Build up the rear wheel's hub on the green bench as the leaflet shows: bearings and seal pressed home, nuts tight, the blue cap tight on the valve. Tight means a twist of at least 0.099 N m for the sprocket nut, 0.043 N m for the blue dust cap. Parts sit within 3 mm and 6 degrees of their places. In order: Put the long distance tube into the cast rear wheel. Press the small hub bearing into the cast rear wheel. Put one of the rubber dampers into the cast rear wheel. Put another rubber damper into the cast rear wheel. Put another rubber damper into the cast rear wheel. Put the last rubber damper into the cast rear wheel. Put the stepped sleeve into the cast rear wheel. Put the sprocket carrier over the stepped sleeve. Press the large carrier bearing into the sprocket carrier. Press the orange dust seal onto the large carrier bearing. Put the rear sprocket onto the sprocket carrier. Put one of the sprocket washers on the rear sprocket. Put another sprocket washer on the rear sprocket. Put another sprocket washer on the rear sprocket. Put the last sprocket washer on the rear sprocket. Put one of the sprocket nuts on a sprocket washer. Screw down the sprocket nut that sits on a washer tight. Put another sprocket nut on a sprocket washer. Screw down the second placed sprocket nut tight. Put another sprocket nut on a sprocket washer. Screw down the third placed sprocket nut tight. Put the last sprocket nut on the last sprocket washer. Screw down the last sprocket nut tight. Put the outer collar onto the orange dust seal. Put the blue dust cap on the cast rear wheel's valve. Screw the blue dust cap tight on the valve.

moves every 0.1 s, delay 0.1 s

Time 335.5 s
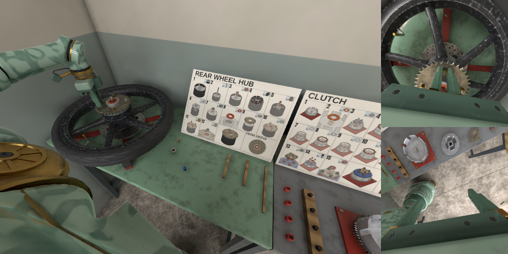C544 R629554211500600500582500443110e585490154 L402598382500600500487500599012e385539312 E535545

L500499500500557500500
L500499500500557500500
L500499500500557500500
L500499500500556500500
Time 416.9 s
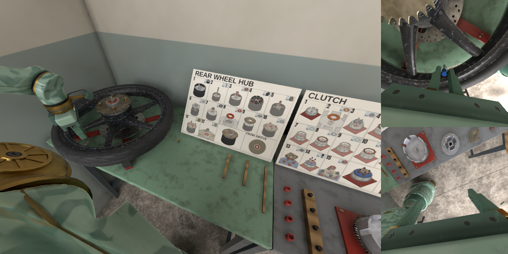C544 R629554211500600500582500443110e585490154 L397608346500600500566500425018e378516287 E535545

L500500500500442500500e498504498
L500500500501442500500
L500500499501441500500
L500499499500441500500
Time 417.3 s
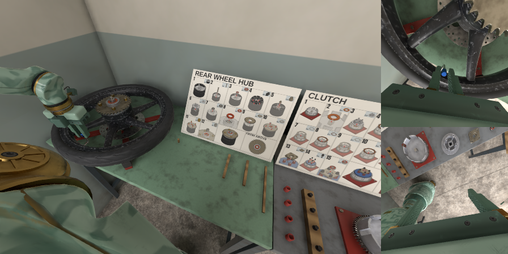C544 R629554211500600500582500443110e585490154 L397608346500600500600500503018e378518286 E535545

L500500500500441500500e498504499
L500500500500441500500
L500500500500441500500
L500500500501442500500e498504498
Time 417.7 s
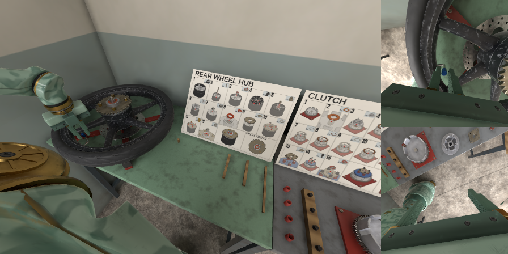C544 R629554211500600500582500443110e585490154 L397608346500600500559500580018e377519286 E535545

L500500500501442500500
L500499499500442500500
L500499500500451500500e499504499
L500500500500464500489
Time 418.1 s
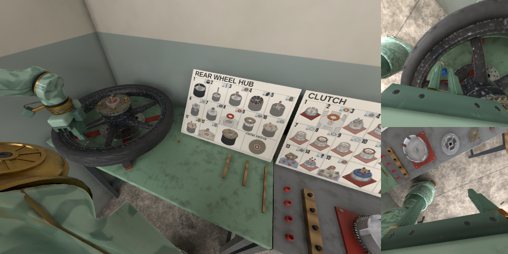C544 R629555211500600500582500443110e586490154 L397608346500600500475500597018e377520285 E535545

L500500500500479500500
L500500499
hold
hold
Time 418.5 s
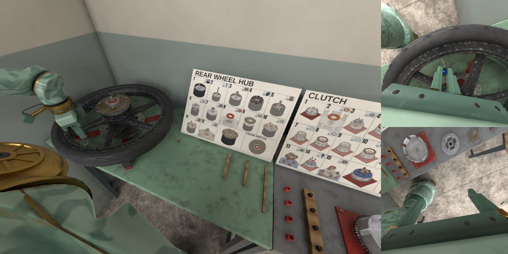C544 R629554211500600500582500443110e585490154 L397608346500600500443500582011e376521285 E535545

hold
L500500499500523499500
L500500499500545500500
L500500499500553500500e501498501
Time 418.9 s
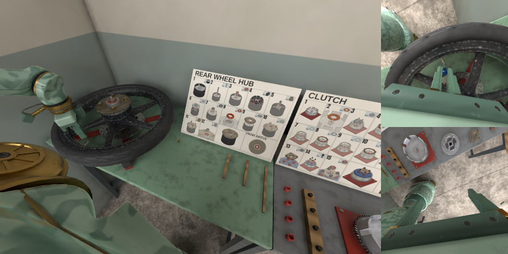C544 R629554211500600500582500443110e585490154 L397608346500600500455500589011e376520285 E535545

L500500500499554500500
L500500500500554500500
L500500500500554500500e501498501
L499500500500554500500
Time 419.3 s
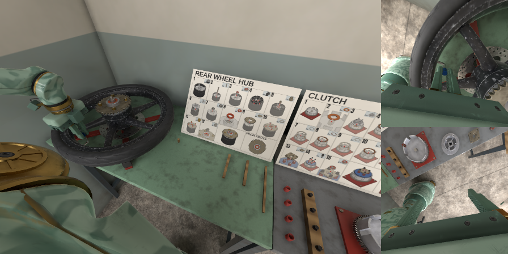C544 R629554211500600500582500443110e585490154 L398608346500600500534500594011e377519286 E535545

L500500501500554500500
L500500501500554500500
L500500501500554500500e500499500
L500500501500554500500
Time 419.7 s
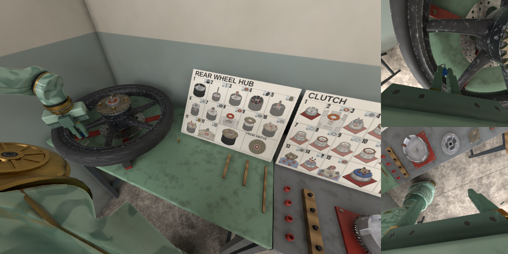C544 R629554211500600500582500443110e585490154 L397608346500600500592500539011e378517286 E535545

L500500501500554500500
L501500501500554500500
L501500501500554500500e500500500
L501500501500554500500
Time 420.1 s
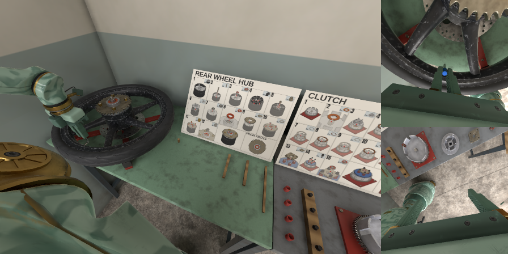C544 R629554211500600500582500443110e585490154 L397608346500600499591500458011e379516287 E535545

L501500501500554500500
L502500501500554499500
L502500501500554499500e500500500
L502500501500554500500
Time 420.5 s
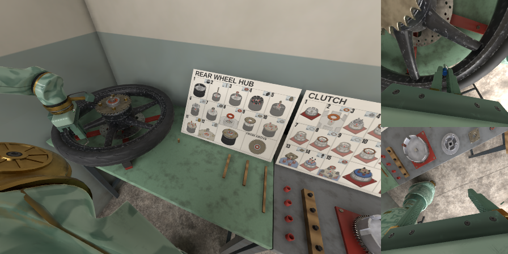C544 R629554211500600500582500443110e585490154 L397608346500600500531500405011e379516287 E535545

L502500500500553500500
L502500500499553500500e500500501
L502500500499554500500
L502500500499554500500
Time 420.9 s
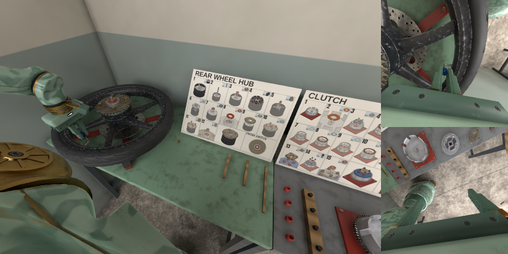C544 R629554211500600500582500443110e585490154 L397608346499600500452500412011e379515287 E535545

L502500499499550500500
L502500499500532499500
hold
hold
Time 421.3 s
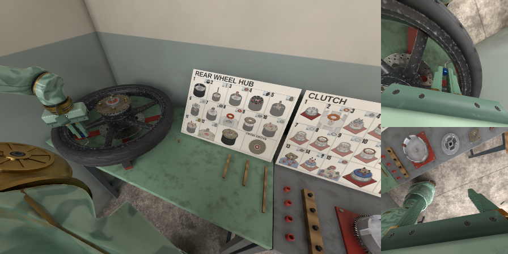C544 R629554211500600500582500443110e585490154 L397608346500600500407500462011e380514288 E535545

hold
L500499500500500500500
hold
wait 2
L500499500500500500510
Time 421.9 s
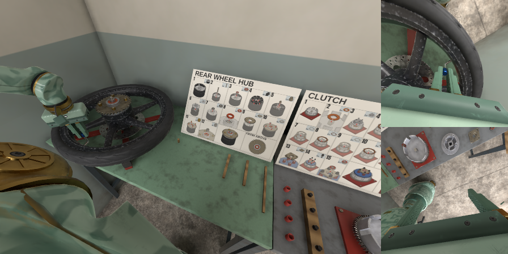C544 R629554211500600500582500443110e585490154 L397608346500600500407500464011e380514288 E535545

L500499500500500500507
L500500499
hold
L500500500500490500500
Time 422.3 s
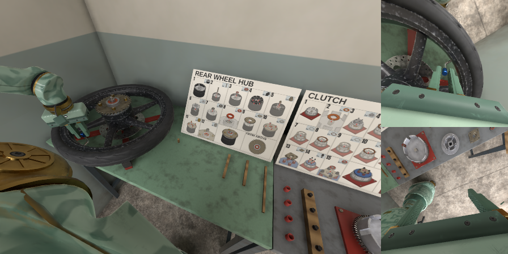C544 R629554211500600500582500443110e585490154 L397608346500600500407500464018e380514288 E535545

L501500500500468500500
L501500499500450500500
L500500499500443500500e499502499
L500499500500442500500
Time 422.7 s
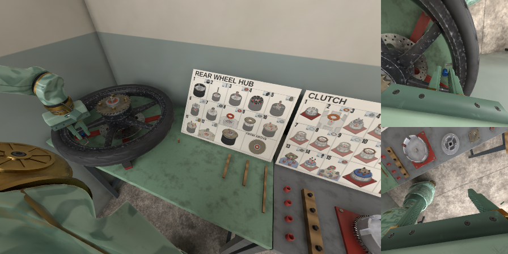C544 R629554211500600500582500443110e585490154 L397609346500600500439500421018e380514288 E535545

L500500500500442499500
L500500500501443499500e498502498
L500500500501443500500
L500499499500443500500
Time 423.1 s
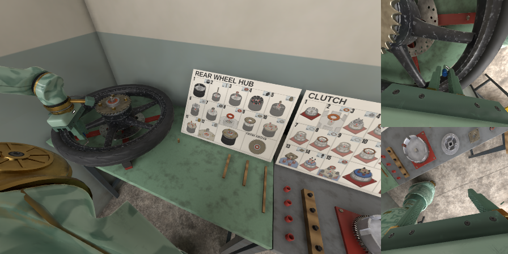C544 R629554211500600500582500443110e585490154 L397609346500600500522500402018e379515288 E535545

L500500499500443500500e499503499
L500500500500443500500
L500500500500442500500
L500499500500442500500
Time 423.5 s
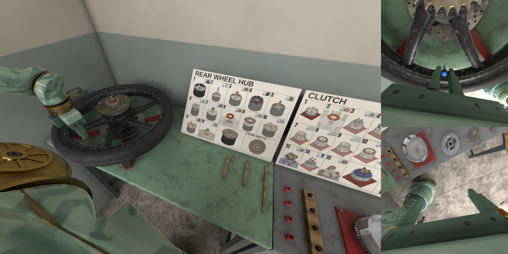C544 R629554211500600500582500443110e585490154 L397609346500600500589500454018e379516287 E535545

L500499500501443500500e498503498
L500500500501442500500
L500500499500443500500
L500500499500443500500e499503499
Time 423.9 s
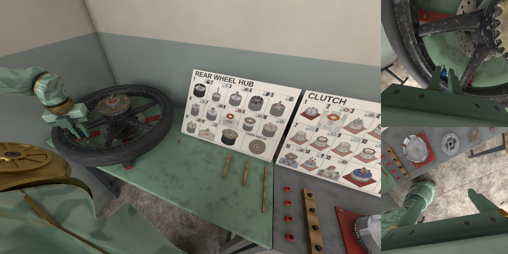C544 R629555211500600500582500443110e586490154 L397609346500600500592500540018e378517287 E535545

L500500500500442500500
L500500500500443500500
L500499500500443500500e499503500
L500499500500443500500
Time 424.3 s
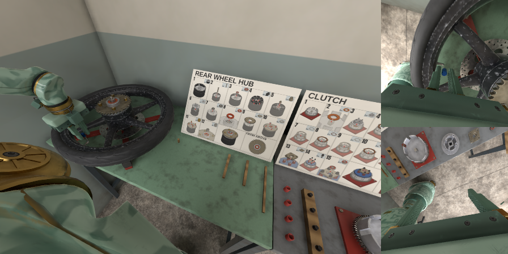C544 R629554211500600500582500443110e585490154 L397609346500600500528500596018e378517287 E535545

L500500500500443500500
L500500500500442500500e498504498
L500500500501442500500
L500500499500448500500
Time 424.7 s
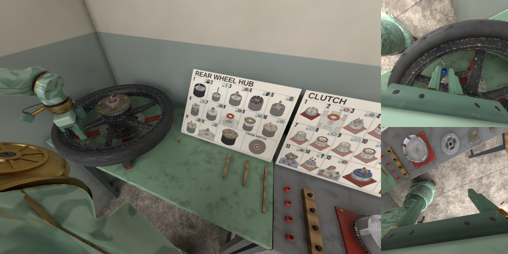C544 R629554211500600500582500443110e585490154 L397608346500600500443500582018e377519286 E535545

L500500499500459500500
L500500500500472500482e498504498
L500499500500486500500
hold
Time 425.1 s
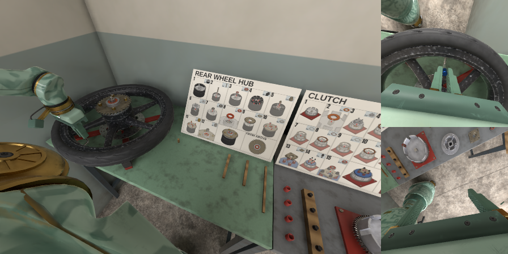C544 R629554211500600500582500443110e585490154 L397609346500600500409500541011e377520285 E535545

hold
hold
hold
L500499499500524500500
L500499499500548500500
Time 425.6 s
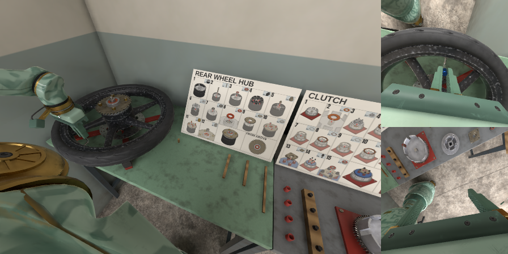C544 R629554211500600500582500443110e585490154 L397609346500600500410500544011e377520285 E535545

L500499500500556500500
L500499500500556500500e501499501
L500499500500555500500
L500499500500556500500
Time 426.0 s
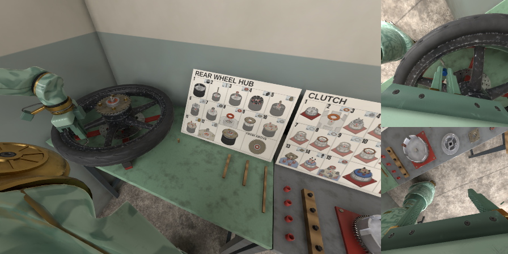C544 R629554211500600500582500443110e585490154 L397608346500600500473500596011e377518286 E535545

L500499500500557500500
L500499500500555501500e500499501
L500499500500556501500
L500499500500556500500
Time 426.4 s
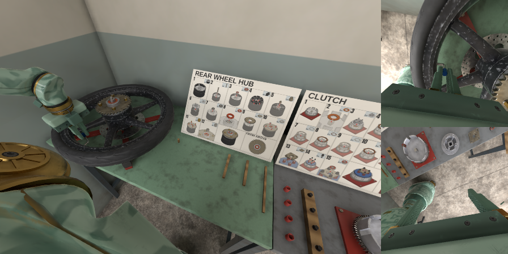C544 R629554211500600500582500443110e585490154 L397609346500600500555500583011e378518286 E535545

L500499501500556500500
L500499501500556501500e501500501
L500499501500556501500
L500499501500556500500
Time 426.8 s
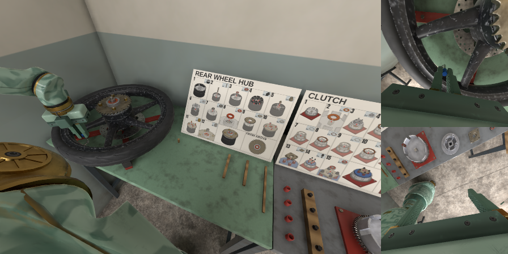C544 R629554211500600500582500443110e586490154 L397609346500600500599500512011e379516287 E535545

L500499501500556500500
L500499501500556500500e500500501
L501499501500556500500
L501499501500557500500
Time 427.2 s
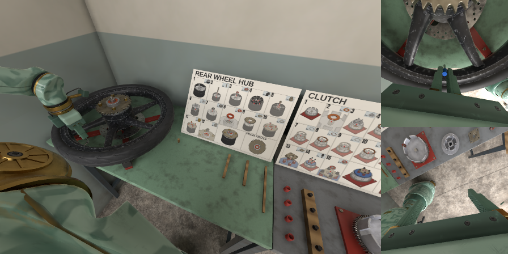C544 R629554211500600500582500443110e585490154 L397609346500600500574500433011e379516287 E535545

L501499501500556500500
L501499501500555500500e500500499
L501499500500556500500
L501499500500556500500
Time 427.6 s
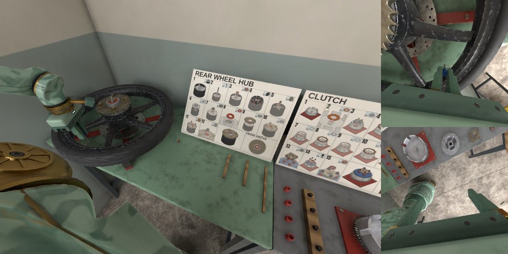C544 R629554211500600500582500443110e586490154 L397609346500600500498500400011e379515288 E535545

L501500500500556500500
L501500500500554500500e499501500
L501499500500544500500
L501499500500532500500
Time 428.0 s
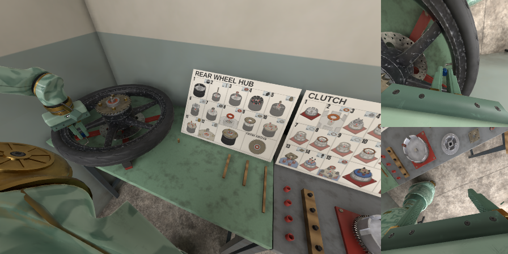C544 R629554211500600500582500443110e585490154 L397609346500600500426500433011e380514288 E535545

L501499500500517500500
L500500500500506500500
hold
hold
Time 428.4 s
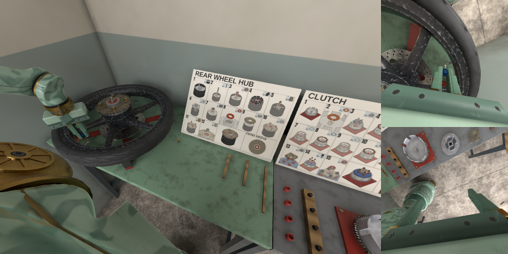C544 R629555212500600500582500443110e585490154 L397609346500600500413500451011e380514288 E535545

hold
L500500500500500500510
L500500500500500500508
hold
L500499500
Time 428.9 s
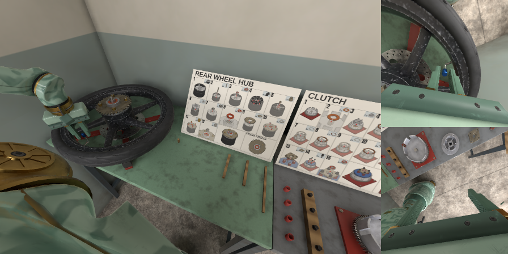C544 R629555211500600500582500443110e585490154 L397609346500600500413500451019e380514288 E535545

L500496500
L500492500
L500483500
L500472499
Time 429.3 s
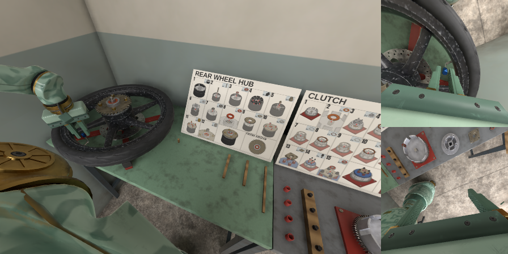C544 R629555211500600500582500443110e586490154 L397607346500600500413500451019e380514288 E535545

L501464499
L500460500e504487486
L500462501
L500469501
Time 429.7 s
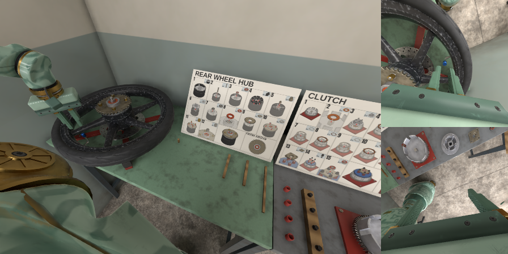C544 R629554211500600500582500443110e585490154 L397592346500600500413500451019e381507282 E535545

L500477500
L500486500
L500492500
hold
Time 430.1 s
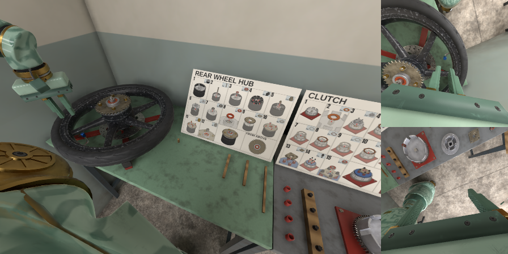C544 R629554211500600500582500443110e585490154 L397582346500600500413500451019e383503279 E535545

hold
hold
hold
hold
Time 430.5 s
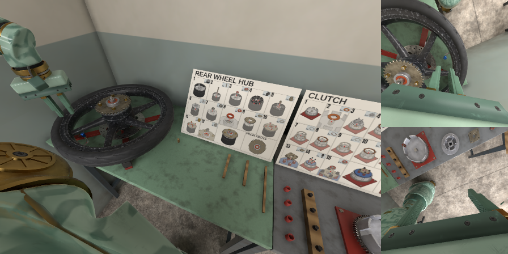C544 R629554211500600500582500443110e585490154 L397581346500600500413500451019e383503279 E535545

hold
hold
hold
hold
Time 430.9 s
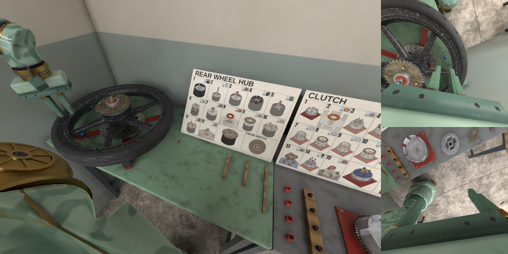C544 R629554211500600500582500443110e585490154 L397581346500600500413500451019e383503279 E535545

done
